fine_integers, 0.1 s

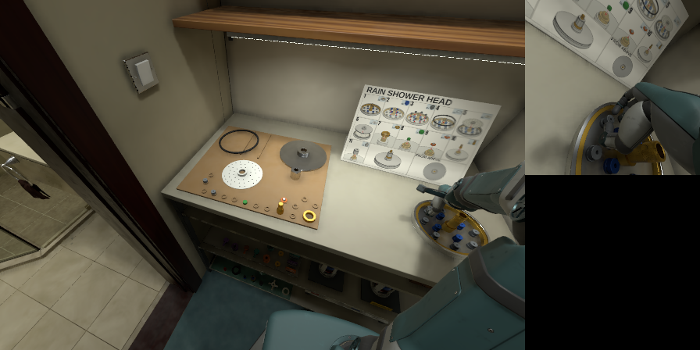R 530 -249 22, 2 -1 -100, 87 -49 3, 10, tips 18 29 107, 17 65 108, 6 43 73. Base. Camera 18 193 581, 68 17 -72, 24 -97 0
53025,-24945,2169,26922,15728,178,983,1805,2915,10656,1747,6453,10814,606,4343,7288,0,0,0

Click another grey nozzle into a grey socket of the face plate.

52834,-24992,2862,26990,15610,176,989,1800,2872,10727,1807,6422,10826,578,4368,7360,-5,0,0
